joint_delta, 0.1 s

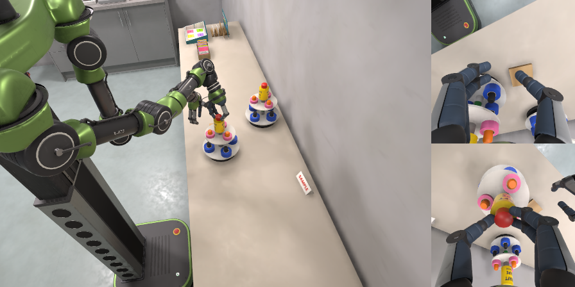R joints -55 54 41 -39 -103 -81, 510 273 245, 0 0 -100, -63 78 0, 23, tips 0 -21 144, 12 18 145, -12 19 145. L joints 24 -9 116 -25 -74 -142, 405 412 131, 0 0 -100, 47 88 0, 41, tips 0 30 146, 12 -29 147, -12 -28 146. Torso joints 780. Base. Camera 438 -641 1044, 3 68 -73, 99 -13 -7

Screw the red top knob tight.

R506562378530467636498t500499500i500501500m500501500 L500501500500499500499t500500499i500500500m500500500 B500500500
